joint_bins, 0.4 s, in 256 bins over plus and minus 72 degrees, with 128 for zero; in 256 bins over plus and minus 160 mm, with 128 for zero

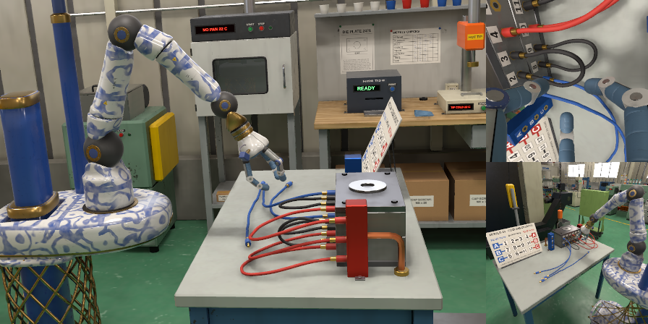R joints 18 13 15 124 -14 13 -128, 541 -39 1013, 50 -4 -86, -62 68 -39, 47, tips 0 -32 147, 27 16 146, -28 16 147. Torso joints 560. Base. Camera 535 -1761 1525, -4 97 -26, 100 3 -6

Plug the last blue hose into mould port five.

109 135 107 121 127 153 164 84 128 128 128 128 128 128 128 128 128 128 128 128 128
